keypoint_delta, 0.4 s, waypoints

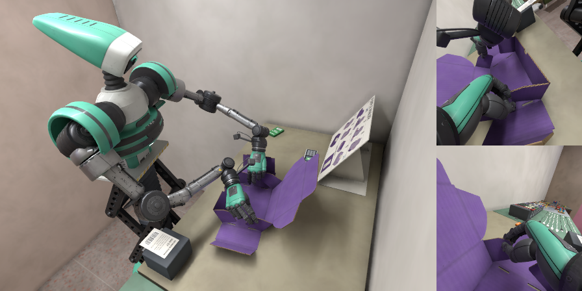R 49 723 604, 44 79 -44, -19 -39 -90, 0, tips 25 47 120, 29 59 127, 10 55 125, -10 43 56, -22 42 51. L 75 751 837, -5 100 2, 26 0 97, 0, tips 16 -39 124, 24 -54 126, 5 -45 120, -10 -42 56, -22 -42 51. Base. Camera 792, -6 55 83, 99 10 0

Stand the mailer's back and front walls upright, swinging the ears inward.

R505514496494506505493503497t494518491i490477491m496487493r500500500l500500500 L503502499506500525493500475t499516501i500483500m500478504r500501506l500501503 B500500500
